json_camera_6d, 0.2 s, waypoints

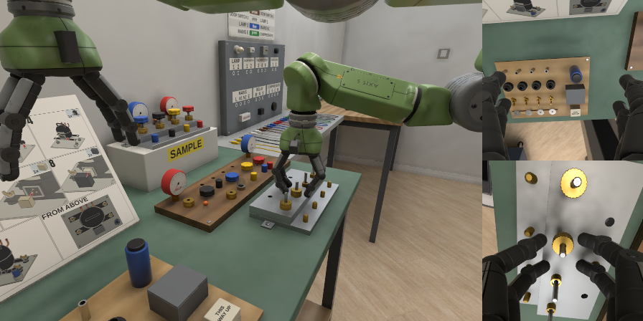R 134 63 662, 0 94 35, -94 -12 33, 35, tips 19 -25 146, 18 25 146, -18 24 146, -18 -24 146. L -214 -16 357, 0 94 35, 59 -29 76, 126, tips 18 74 147, 18 -74 147, -18 -74 147, -18 74 147. Base. Camera 323, 0 -94 -35
{"right": {"position": [0.134, 0.063, 0.662], "rotation": [-0.350, 0.330, -0.877, -0.937, -0.119, 0.329], "gripper": 0.035, "thumb": [0.019, -0.025, 0.146], "index": [0.018, 0.025, 0.146], "middle": [-0.018, 0.024, 0.146], "ring": [-0.018, -0.024, 0.146]}, "left": {"position": [-0.214, -0.016, 0.357], "rotation": [-0.810, -0.202, 0.550, 0.586, -0.286, 0.758], "gripper": 0.126, "thumb": [0.018, 0.074, 0.147], "index": [0.018, -0.074, 0.147], "middle": [-0.018, -0.074, 0.147], "ring": [-0.018, 0.074, 0.147]}, "base": [0.000, 0.000, 0.000]}

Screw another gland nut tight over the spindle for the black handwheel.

{"right": {"position": [0.130, 0.065, 0.655], "rotation": [0.139, 0.347, -0.928, -0.990, 0.054, -0.128], "gripper": 0.034, "thumb": [0.019, -0.026, 0.146], "index": [0.018, 0.025, 0.146], "middle": [-0.018, 0.025, 0.146], "ring": [-0.018, -0.025, 0.146]}, "left": {"position": [-0.214, -0.016, 0.357], "rotation": [-0.810, -0.203, 0.550, 0.586, -0.286, 0.758], "gripper": 0.126, "thumb": [0.018, 0.074, 0.147], "index": [0.018, -0.074, 0.147], "middle": [-0.018, -0.074, 0.147], "ring": [-0.018, 0.074, 0.147]}, "base": [0.000, 0.000, 0.000]}
